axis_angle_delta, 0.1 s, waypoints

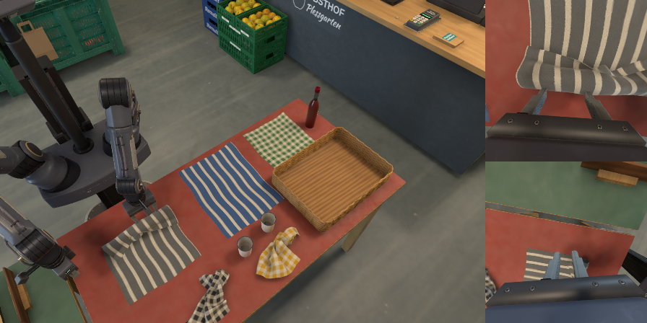R 508 -236 171, 0 0 -100, -97 -25 0, 22. L 404 56 59, 0 0 -100, -2 -100 0, 75. Base. Camera 1118 1 1216, -47 36 -80, 62 78 -1

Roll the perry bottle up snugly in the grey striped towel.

right position: 0.0 0.0 0.0
left position: 0.5 0.0 0.1; rotation: 0.04 -0.25 0.97 0.5
base: 0.0 -0.1 0.0
